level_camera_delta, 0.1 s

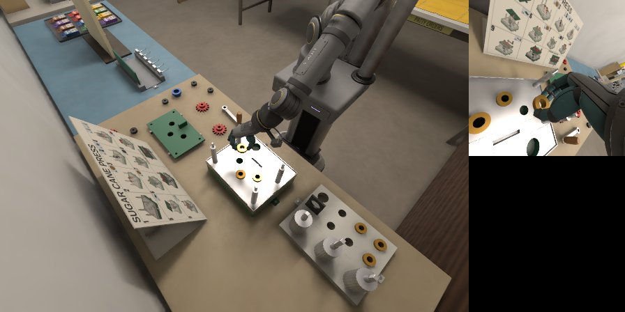R 20 565 407, 0 100 0, -99 0 16, 26, tips 12 18 104, 18 57 105, 3 57 105. Base. Camera 718, 0 83 55, 100 1 0

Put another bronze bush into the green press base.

R493556505500503500486t501514497i499490497m501495499 B500500500
